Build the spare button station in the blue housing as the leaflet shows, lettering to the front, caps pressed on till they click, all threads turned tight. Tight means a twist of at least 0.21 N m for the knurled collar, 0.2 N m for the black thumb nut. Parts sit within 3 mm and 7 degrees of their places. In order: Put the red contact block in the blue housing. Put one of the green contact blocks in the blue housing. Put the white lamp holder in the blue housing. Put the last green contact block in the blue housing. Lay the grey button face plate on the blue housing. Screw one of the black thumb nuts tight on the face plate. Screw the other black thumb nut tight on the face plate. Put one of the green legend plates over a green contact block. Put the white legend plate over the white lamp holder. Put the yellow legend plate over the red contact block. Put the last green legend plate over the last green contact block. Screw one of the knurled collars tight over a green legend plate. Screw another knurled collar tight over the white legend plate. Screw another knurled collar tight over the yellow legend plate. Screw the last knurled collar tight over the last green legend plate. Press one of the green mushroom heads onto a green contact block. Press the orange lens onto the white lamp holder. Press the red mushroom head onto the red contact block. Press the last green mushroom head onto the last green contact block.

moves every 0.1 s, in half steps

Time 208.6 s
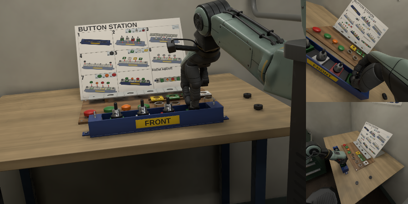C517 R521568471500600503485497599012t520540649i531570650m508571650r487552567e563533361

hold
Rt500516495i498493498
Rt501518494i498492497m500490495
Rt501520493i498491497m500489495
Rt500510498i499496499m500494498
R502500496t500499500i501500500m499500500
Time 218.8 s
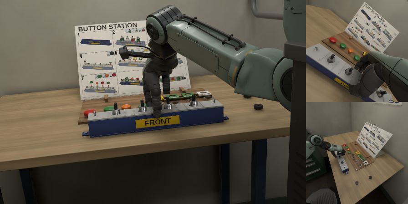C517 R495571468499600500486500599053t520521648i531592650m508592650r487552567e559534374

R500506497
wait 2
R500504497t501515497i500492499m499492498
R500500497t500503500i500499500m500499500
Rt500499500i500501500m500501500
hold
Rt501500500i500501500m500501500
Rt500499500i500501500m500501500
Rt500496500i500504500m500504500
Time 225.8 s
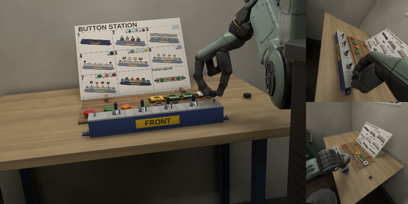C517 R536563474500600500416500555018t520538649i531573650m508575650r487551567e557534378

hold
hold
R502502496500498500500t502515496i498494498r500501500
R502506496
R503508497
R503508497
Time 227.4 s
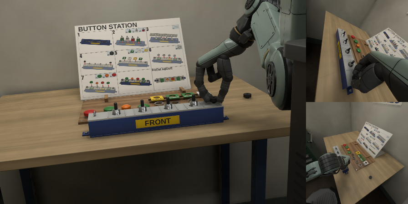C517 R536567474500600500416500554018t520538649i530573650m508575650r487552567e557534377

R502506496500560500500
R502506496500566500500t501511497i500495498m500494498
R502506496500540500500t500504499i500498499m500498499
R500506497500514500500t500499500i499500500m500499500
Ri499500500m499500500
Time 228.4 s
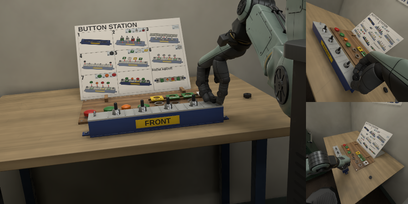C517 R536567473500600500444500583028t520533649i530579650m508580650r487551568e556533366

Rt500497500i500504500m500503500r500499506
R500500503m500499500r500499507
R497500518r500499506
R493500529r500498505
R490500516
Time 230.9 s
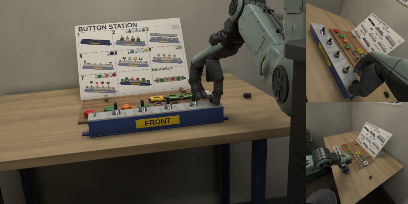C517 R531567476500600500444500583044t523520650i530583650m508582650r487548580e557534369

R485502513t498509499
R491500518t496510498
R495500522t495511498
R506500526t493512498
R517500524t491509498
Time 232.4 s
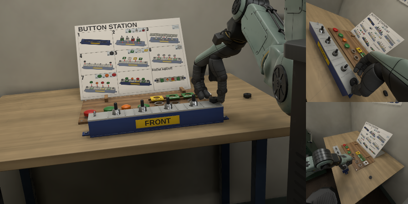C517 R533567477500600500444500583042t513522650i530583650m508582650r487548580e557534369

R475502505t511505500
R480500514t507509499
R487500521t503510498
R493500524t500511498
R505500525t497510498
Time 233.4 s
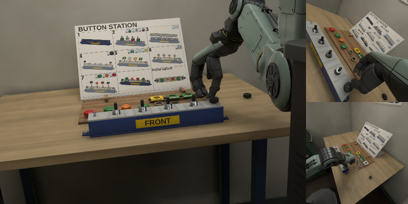C517 R535567483499600500444500583023t520541646i530583650m508582650r487548580e557534375

R527502483t495488502
Rt499490502
Rt502497501
Rt504500500
hold
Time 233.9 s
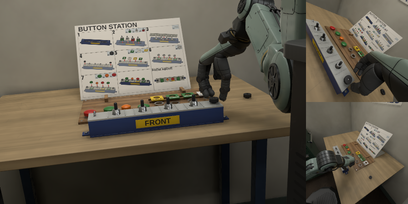C517 R538567481499600500444500583035t518529649i530583650m508582650r487548580e557534374

hold
R499502496
R495502494
R492502494
R491500492
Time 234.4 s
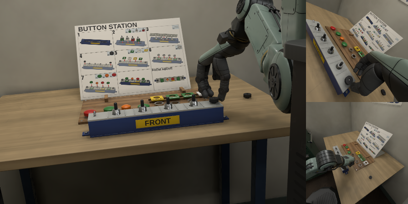C517 R537567480500600500444500583034t518530648i530583650m508582650r487548580e557534373

R490500490
R490502488
R490502488t506501501
R490500488t507502501
R490502488t508504500
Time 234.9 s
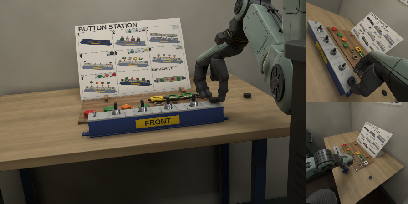C517 R535567478500600500444500583038t514526649i530583650m508582650r487548580e557534371

R488502489t509506500
R488502492t510508499
R486502493t509510499
R485502494t507511498
R486500499t504512498
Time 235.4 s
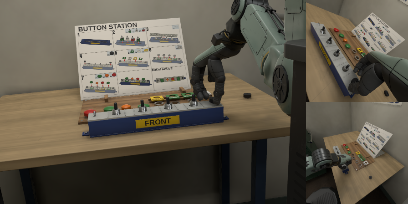C517 R533567476500600500444500583038t524526649i530583650m508582650r487548580e557534369

R487500503t501511498
R488500505t499509498
R488500505t497508498
R492500506t495506499
R494500508t495504499
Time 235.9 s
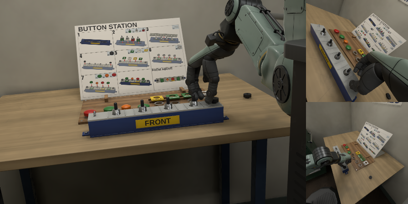C517 R530567476500600500444500583030t525534648i530583650m508582650r487548580e557534369

R493500511t494502500
R496500511t494500500
R496500511t494499500
R499500511t494499500
R502500512t494498500
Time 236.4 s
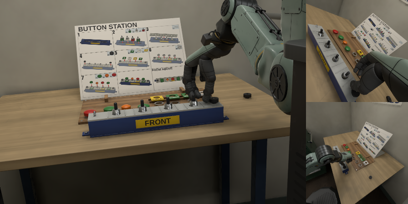C517 R528567479499600500444500583030t522534648i530583650m508582650r487548580e557534372

R505500512t494497500
R505500512t494496500
R506500511t494496500
R510502510t495495500
R512502508
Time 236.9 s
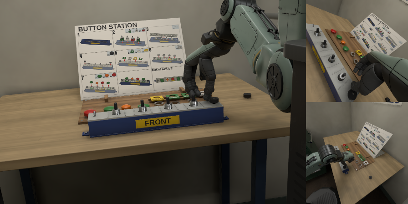C517 R528567483499600500444500583031t518533648i530583650m508582650r487548580e557534375

R512502505t496494501
R513502503t497494501
R513502500t498493501
R514502499
R516502497t499493501
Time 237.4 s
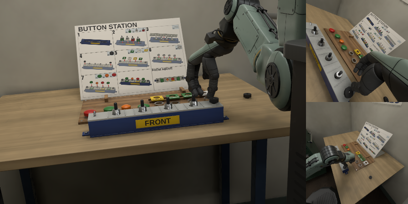C517 R531567484499600500444500583031t517533648i530583650m508582650r487548580e557534377

R515502493t500492501
R512502490
R512502490t501491502
R513502487t502491502
R510504484t503491502
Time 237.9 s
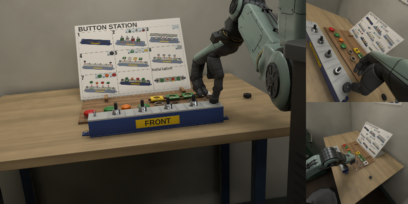C517 R534567484499600500444500583033t516531649i530583650m508582650r487548580e557534376

R507504484t504492501
R506504485t505492501
R504504483t506492501
R503502482t507495501
R500502482t508497500
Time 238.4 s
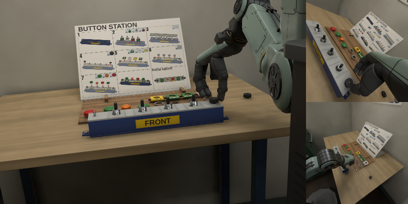C517 R536567481500600500444500583039t516525649i530583650m508582650r487548580e557534373

R496502483t508499500
R495502484t509501500
R493502485t509503500
R490502488t509505500
R488500489t506508500
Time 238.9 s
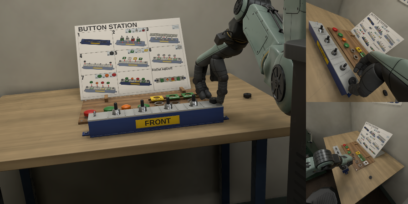C517 R535567477500600500444500583042t522522649i530583650m508582650r487548580e557534370

R488500492t504509499
R488500495t503510499
R487500497t502511498
R489500499t499510499
R488500502t497510498
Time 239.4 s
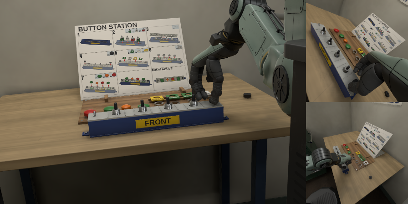C517 R532567476500600500444500583037t525527649i530583650m508582650r487548580e557534369

R487500503t497509498
R488500507t497510498
R490500510t497511498
R492500509t495508499
R492500506
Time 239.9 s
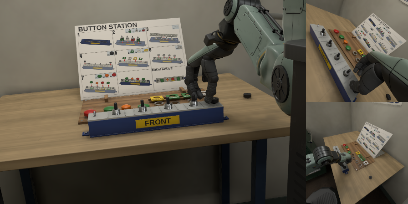C517 R529567477500600500444500583030t523534648i530583650m508582650r487548580e557534370

R492500506t494503499
R491502505
R491502502t496498500
Rt498497500
Rt501495501
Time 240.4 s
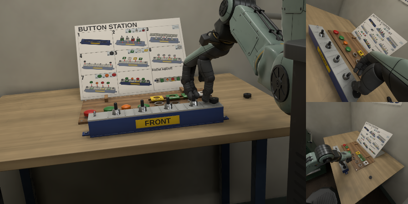C517 R527567478500600500444500583029t517535648i530583650m508582650r487548580e557534371

Rt502495501
Rt502496501
R501502494
R499502486
R501500476
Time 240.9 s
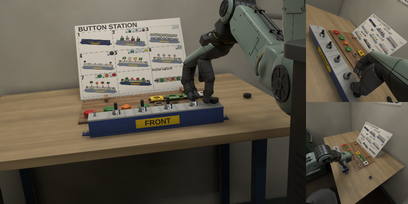C517 R526567477500600500444500583034t519530649i530583650m508582650r487548580e557534370

R513500474
R523502478
R530502483
R532502492500494500500t500497500i501502500m500502500
R533504502499478498500
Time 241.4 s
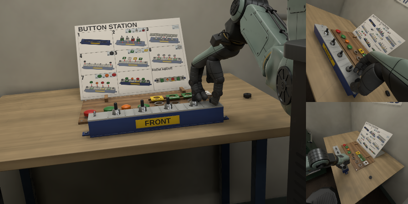C517 R533567473499600500442499582035t519529649i530583650m508583650r487548580e557533365

R526504507499468498500t500498500m500502500
R514502504500466500500
R503500500500466500500
R500502497500466500500
R500500497500472500500
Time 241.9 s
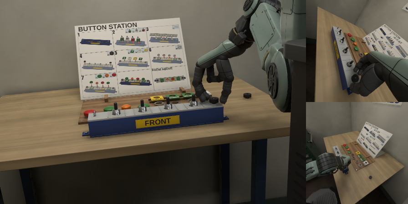C517 R536567474500600500419500559039t519528649i531585650m508585650r487548580e557534375

R500500497500486500500
hold
hold
R500502497t500504500i500497500m500496500
Rt500506500i500495500m500495500
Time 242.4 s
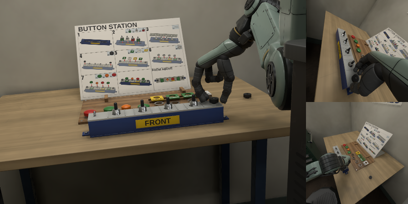C517 R536567474500600500416500554037t519528649i531584650m508584650r487548580e557534377

Rm500495500
Rt500505500i500495500m500495500
Rt500504500i500495500m500495500
Rt500501500i500495500m500495500
Rt500499500i500495500m500494500
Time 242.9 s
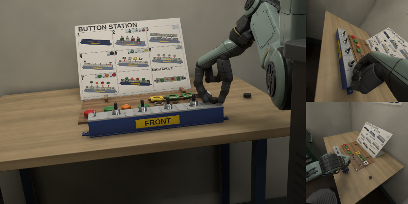C517 R536567474500600500416500554023t520534649i531576650m508575650r487548580e557534377

Ri500495500m500498500
Ri500495500m500500499
Ri499495500
Rt501510498i499496499m500494498r500500499
Rt501519495i498493497m499490497r500500497
Rt502526492i498488495m499486495r500500496
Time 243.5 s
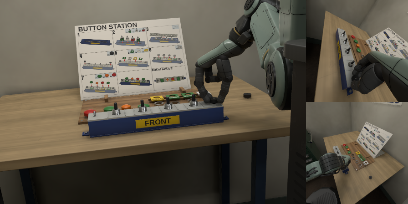C517 R536567474500600500416500554018t520535649i531571650m508573650r487548578e557534377

Rt502524492m499488495r500500496
R502502499500510500500t501518495i498491497m499490496r500500496
R502502499500530500500r500500497
R502500499500544500500t501520494m500489496r500501497
R502502499500548500500t503522493i498490496m500488495r500501497
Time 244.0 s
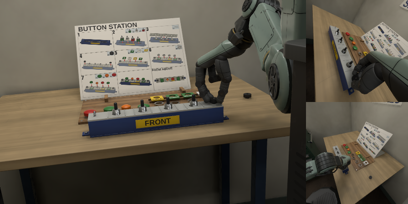C517 R536567474500600500428500569017t518536648i531570650m508573650r487548572e556534372

R503502497500550500500t504525492i498489496m499486494r500501497
R503502497502550499500t505524492r500501497
R503502497502550499500t506525492
R502500499502550499500t507525491i497488495m500485493r500501498
R502500499500550500500r500502499
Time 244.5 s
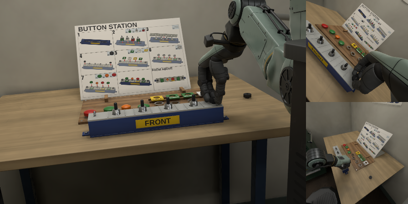C517 R536568474500600500468500595015t516538648i531570650m507573650r487550568e558533362

R502500499500550500500
R503500497502540499500
R503500497502522499500
Rt510525492
hold
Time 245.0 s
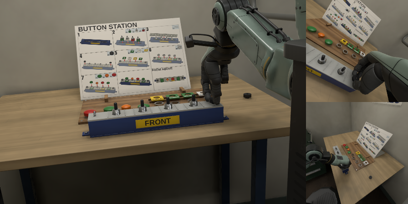C517 R535568474500600500495500600015t514538648i531569649m508573650r487552568e560533360

hold
R503500497500522500500t512525491i497489496
R503500497500542500500
R503500497500550500500
R503500497500552500500
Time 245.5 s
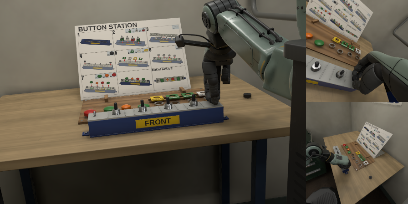C517 R535568474500600501520499598015t515538648i531569649m508573650r487552568e562533362

R505500496499552498500
R505500496497548500500t513525491m499483492
R505500496498530501500
R505500496500512500500
R505500493499504498500t515526491i498491496
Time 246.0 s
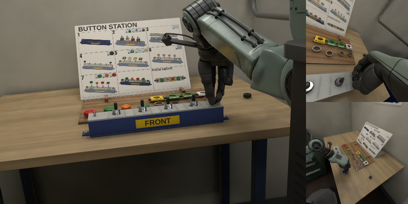C517 R535567474500600501549499587015t515537648i531568649m508574650r487552568e561534367

hold
R503500495497506500500
R503500495498524501500
R503500495500542500500
R503500495499550498500t516526491i497490496m499482491
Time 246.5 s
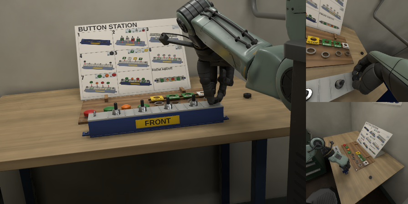C517 R535567474500600501562499578015t515537648i532568649m508574650r487552568e560534371

R503500495497552500500
R503500495498554501500
R505500493497550500500
R505500491497532500500t504522492i497493497m498480490
Rt497510497i499495499m498483493
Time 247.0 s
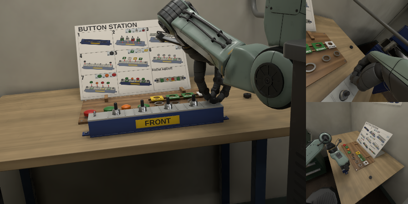C517 R536568476500600502588499547001t532549645i530564647m508574650r487552568e553534382

Rt497500501i500499500m500495499
Rt498495501i501501500m501501500
Rt498495501i500502500m501501500
Rt497495501m500501500
Ri500500499m500501499
